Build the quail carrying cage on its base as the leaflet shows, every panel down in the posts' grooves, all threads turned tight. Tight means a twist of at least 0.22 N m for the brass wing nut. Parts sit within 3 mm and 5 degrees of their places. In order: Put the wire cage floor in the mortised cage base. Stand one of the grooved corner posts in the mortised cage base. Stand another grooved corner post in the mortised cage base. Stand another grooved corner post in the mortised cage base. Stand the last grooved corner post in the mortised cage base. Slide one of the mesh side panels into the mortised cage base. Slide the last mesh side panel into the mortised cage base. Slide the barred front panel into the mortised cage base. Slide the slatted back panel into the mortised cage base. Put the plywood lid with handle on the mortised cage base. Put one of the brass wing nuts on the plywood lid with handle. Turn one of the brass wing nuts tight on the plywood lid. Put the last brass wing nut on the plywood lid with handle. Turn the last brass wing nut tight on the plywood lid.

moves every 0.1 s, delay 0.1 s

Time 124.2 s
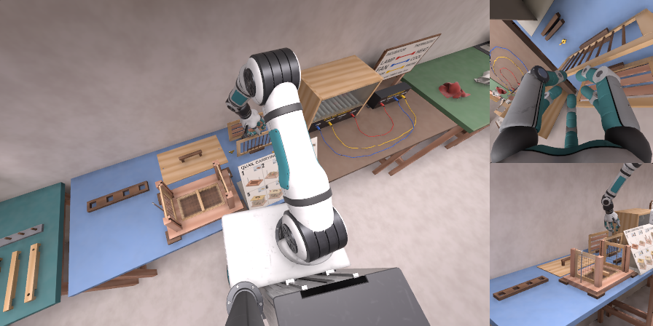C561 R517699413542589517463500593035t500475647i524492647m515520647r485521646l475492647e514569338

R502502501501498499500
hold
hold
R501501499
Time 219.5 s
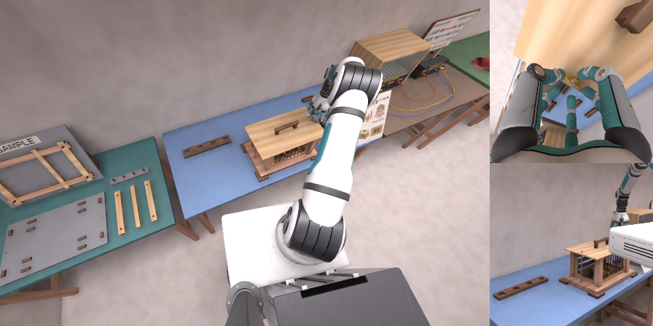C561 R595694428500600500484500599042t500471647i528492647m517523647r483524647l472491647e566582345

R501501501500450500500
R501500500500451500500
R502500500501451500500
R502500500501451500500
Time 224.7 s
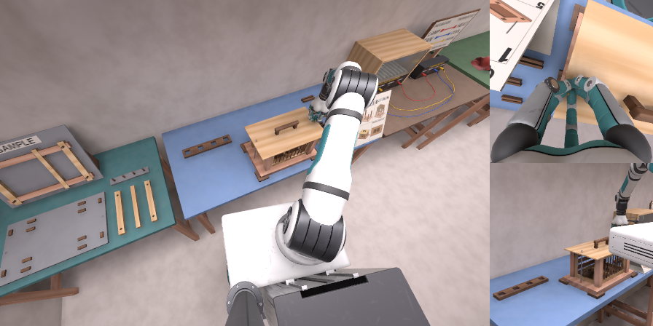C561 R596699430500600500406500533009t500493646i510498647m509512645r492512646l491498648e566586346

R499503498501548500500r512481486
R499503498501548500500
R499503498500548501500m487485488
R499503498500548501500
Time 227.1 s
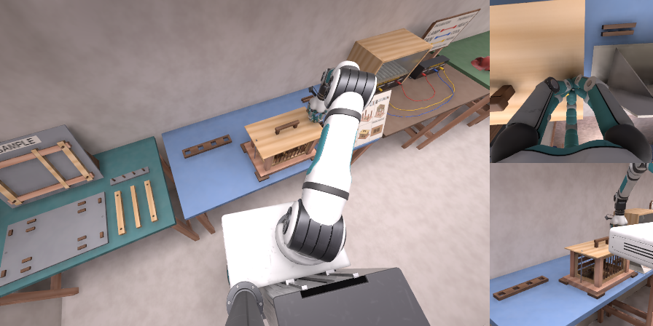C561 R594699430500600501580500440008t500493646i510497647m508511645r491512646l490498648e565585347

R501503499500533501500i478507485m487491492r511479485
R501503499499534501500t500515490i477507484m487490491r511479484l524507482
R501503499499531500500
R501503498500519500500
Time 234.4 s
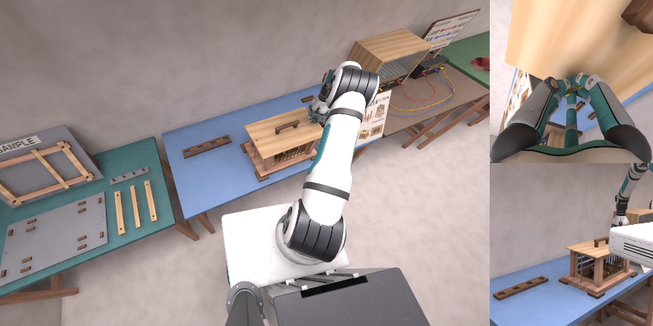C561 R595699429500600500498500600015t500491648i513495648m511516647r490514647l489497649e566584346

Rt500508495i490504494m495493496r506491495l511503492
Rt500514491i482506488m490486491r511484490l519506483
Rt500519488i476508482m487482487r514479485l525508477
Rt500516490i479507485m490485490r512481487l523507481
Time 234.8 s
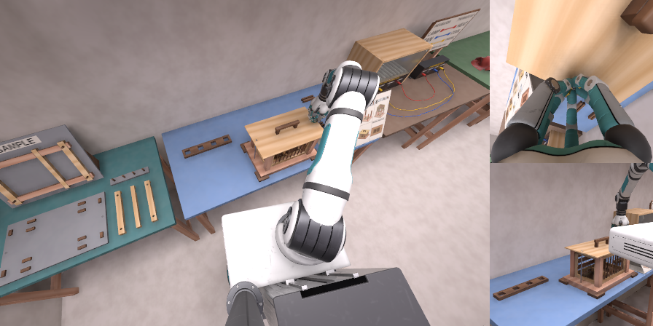C561 R595699429500600500498500600009t500492647i511497647m509512644r492513646l491498649e566584346

Rm491487491r512482487l523506483
Ri480506486
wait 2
R499503499500517500500
R499503499500534500500
R498503499499540500500m490488492
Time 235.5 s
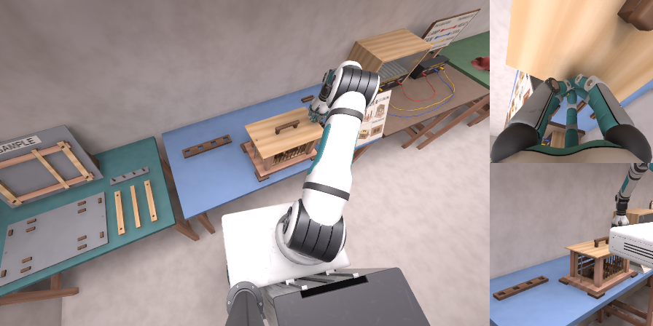C561 R595699429500600501501499600008t500493646i510497647m508512644r492513646l491498648e566584346

R498503500499537500500r510480487
R499503500500523500500t500515490i479508485m489488491r510479486l523505483
hold
R500503499500502500500m488488490r510479485
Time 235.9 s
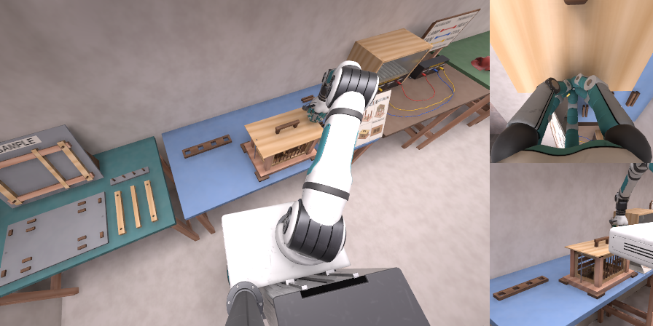C561 R595699429500600500554500584008t500493646i510496647m509511644r494513646l491499648e566584346

hold
R499503499500504500500r509479485
R499503500500519500500m488489490
R499503500500535500500i479508484r509478485l524505483
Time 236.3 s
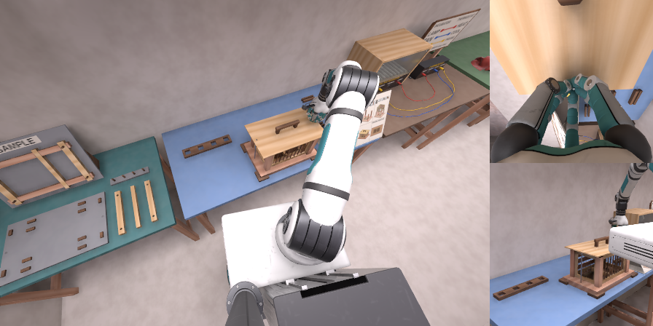C561 R595699429500600501557500582008t500494646i510496647m509511644r494513646l491499647e566584346

R498503501500542500500t500515490i478508484m488488490l524505482
R499503501500540500500
R499503500500525500500
R500503500500509500500
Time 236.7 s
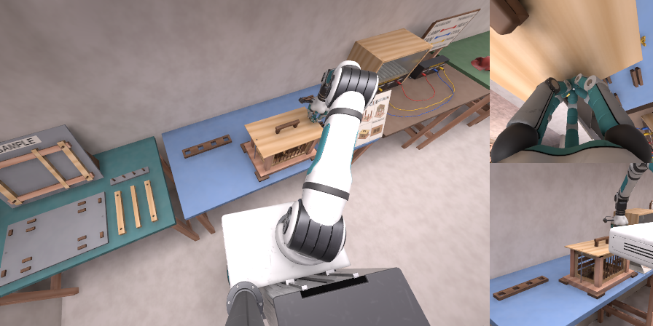C561 R594699429500600501589500546007t500494646i510496647m509511644r494513646l491499647e565584346

Rm487489490
hold
R500503500500503500500r508477484
R500503500500514500500
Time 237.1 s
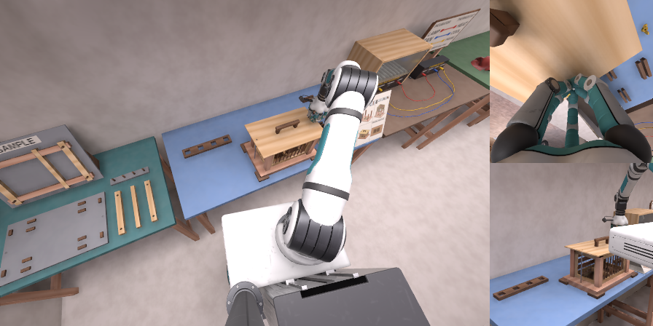C561 R594699429500600501595500533007t500494646i510495647m509510644r494513646l491500647e565584346

R500503501499524500500
R500503501499529501500m486490490r506476484
R500503501500529501500m487487489r509479486
R500503501500519500500
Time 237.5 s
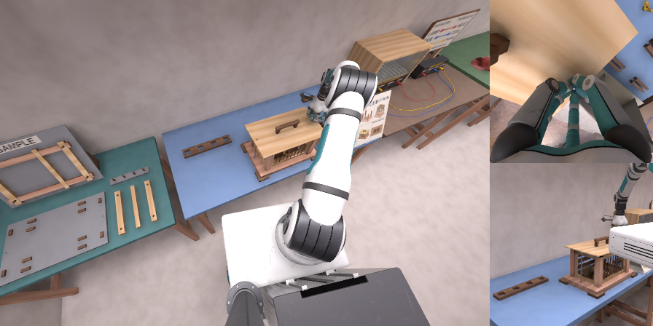C561 R594698429500600500600500504009t500494645i507493646m512510645r497516646l492502646e565585346

Rl521502485
Rl519500487
hold
Ri481512486m485486488r504479488l518501488
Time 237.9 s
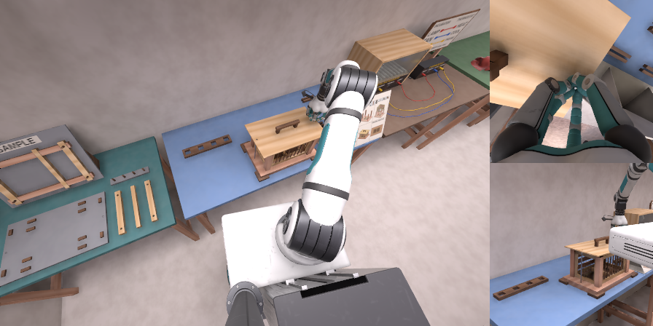C561 R594698429500600500599500490011t500494646i508491646m514509645r503516645l496504644e565584347

R501502502t500506494i489510490m490492492r500485491l508499493
R501500502t500488500i506504497m498503498r491497498l490493500
Rt500481501i518501500m504511501r482508502l478489503
Rt500478503i519501502m505513502r480510504l479490504
Rt500484502i517504502m504513503r481511504l483492504
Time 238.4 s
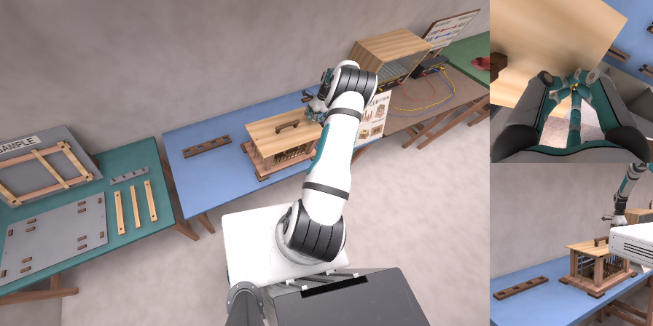C561 R594698429500600500599500489016t500487644i513487645m513512644r500517643l489499643e565584346

Rm501507502r484507503
Rt500498500i502500500m499503500r488502501
Rr498498500
R501499499r503497500
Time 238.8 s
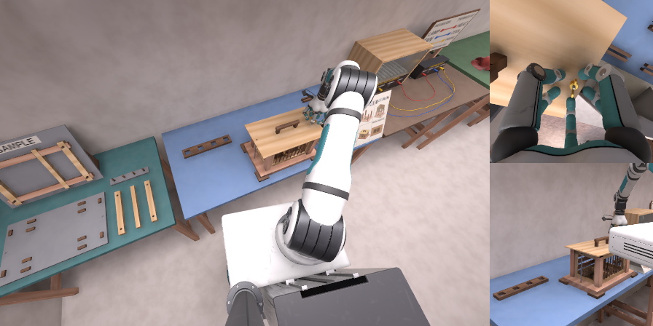C561 R594698429500600500599500488046t500471647i529491647m517524647r478527647l473492647e565585346

R501492499r505497500
R500484499
R499472499
R499462499
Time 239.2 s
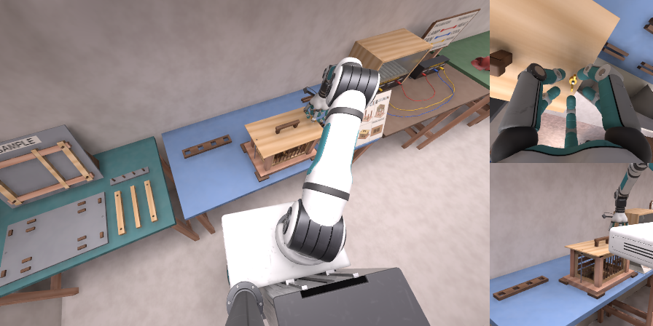C561 R594694430500600500599500488043t500471647i528491647m517524646r482524647l472491647e565583345

R499455498502500500500
R499452497504500499500
R498450496507500497500
R497450496511500497500
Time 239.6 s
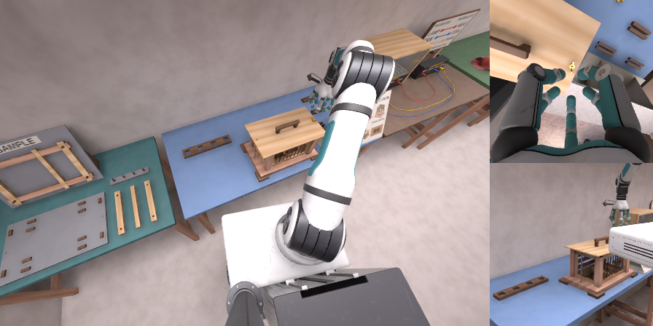C561 R593672429501600505599499488043t500471647i528491647m517524646r482524647l472491647e563571339

R496450495512500497500
R496451495512500496500
R496451496512500496500
R498451497512500496500
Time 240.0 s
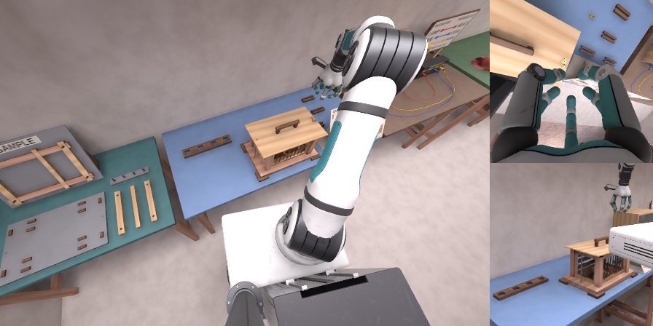C561 R592650428507597523599496487043t500471647i528491647m517524646r482524647l472491647e558554326

R501451499513500496500
R503452501512500497500
R504456501511500497500
R504462501510500497500
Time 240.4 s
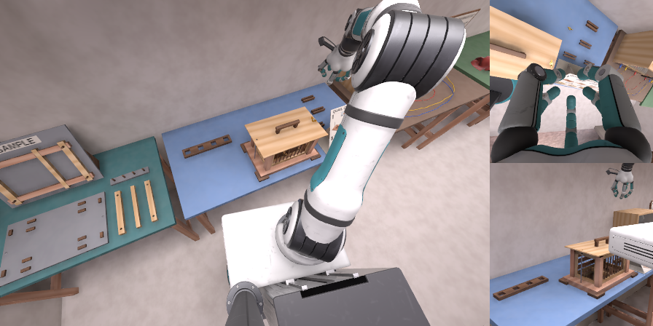C561 R593628429512590541599493486043t500471647i528491647m517524646r482524647l472491647e553543312

R504472500506500498500
R503482500
R501492500
hold
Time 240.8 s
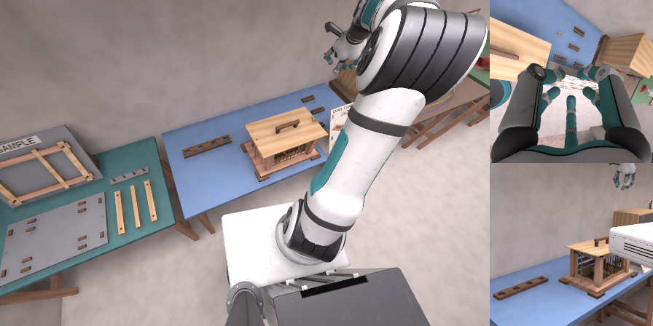C561 R594616430515587548599491486043t500471647i528491647m517524646r482524647l472491647e552539306

hold
hold
B501496500
B504489500
R502501500 B507481500
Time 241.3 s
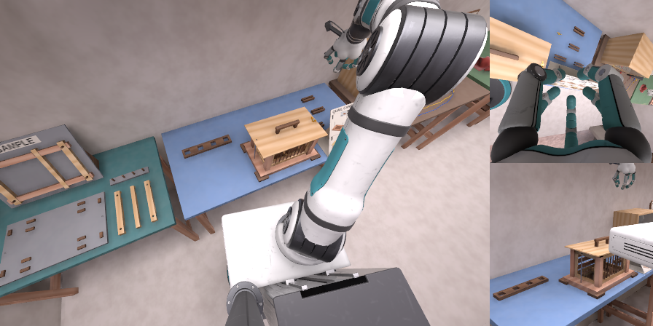C561 R594616430515587548599491486043t500471647i528491647m517524646r482524647l472491647e552539306

B509473500
B511466500
B513460499
B515454499
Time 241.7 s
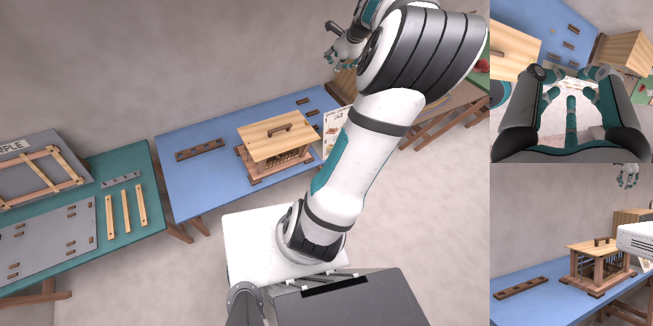C561 R594616430515587548599491486043t500471647i528491647m517524646r482524647l472491647e550539305

B517448500
B519444500
B520441499
B521438499
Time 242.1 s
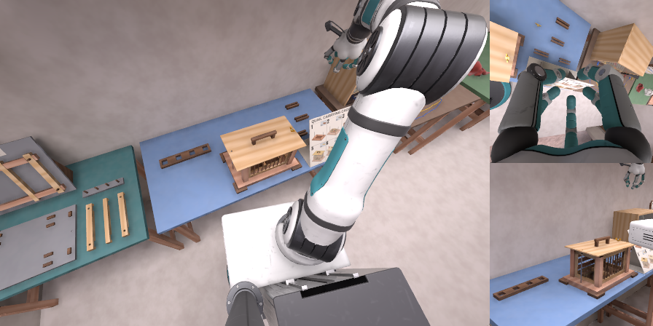C561 R594616430515587548599491486043t500471647i528491647m517524646r482524647l472491647e549539304

B521435499
B521434499
B522435500
B522437500
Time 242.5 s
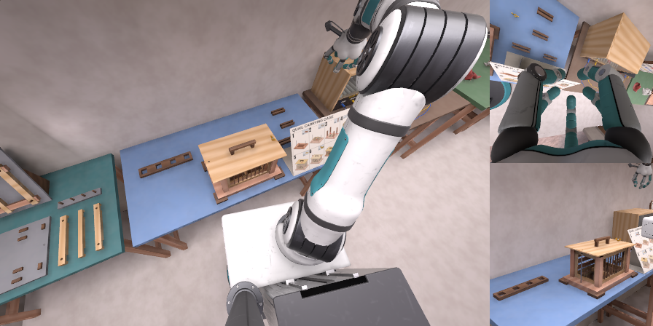C561 R594616430515587548599491486043t500471647i528491647m517524646r482524647l472491647e548539304

B521438499
B519441499
B518445500
B517449500
